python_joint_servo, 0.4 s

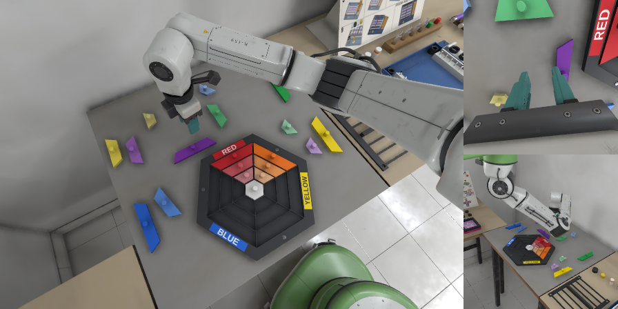R joints 51 49 -78 88 -131 98 127, 806 -2 68, -1 0 -100, -99 12 1, 38. Torso joints 530. Base. Head -45 66. Camera 484 153 608, 29 -29 -91, -71 -71 0
arm.servo_j([0.883, 0.859, -1.364, 1.530, -2.292, 1.706, 2.216])
arm.gripper.move(0.038)
torso.move(0.530)
base.move(0.000, 0.000, 0.000)
head.move(-0.785, 1.151)

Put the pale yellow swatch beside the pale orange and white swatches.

arm.servo_j([0.517, 0.966, -1.171, 1.071, -2.282, 1.577, 2.287])
